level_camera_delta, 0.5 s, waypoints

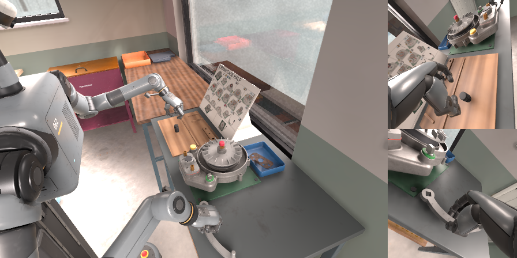R -8 674 380, -1 100 -2, 95 2 31, 12, tips 17 32 123, 25 61 125, 6 60 125, -13 41 58. L -147 601 968, -1 100 0, -91 -1 41, 20, tips 17 -21 107, 26 -71 109, 6 -44 75, -13 -40 67. Base. Camera 702, -5 58 82, 100 8 0

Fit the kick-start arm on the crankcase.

R527418528500473500489t504531486i499484494m500486493r500501498 L500500500t500500500i500500500m500500499r500500500 B500500500
